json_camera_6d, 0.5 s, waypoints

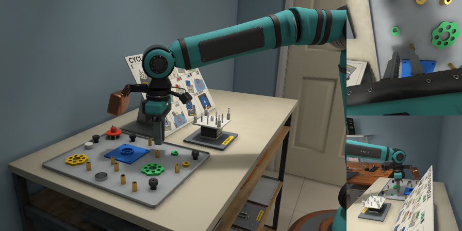R -40 67 871, 1 95 33, -23 32 -92, 22. Base. Camera 399, 0 -95 -32
{"arm": {"position": [-0.040, 0.067, 0.871], "rotation": [0.973, 0.068, -0.220, -0.230, 0.319, -0.919], "gripper": 0.022}, "base": [0.000, 0.000, 0.000]}

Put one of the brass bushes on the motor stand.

{"arm": {"position": [-0.046, 0.078, 0.856], "rotation": [0.979, 0.060, -0.195, -0.204, 0.319, -0.926], "gripper": 0.022}, "base": [0.000, 0.000, 0.000]}
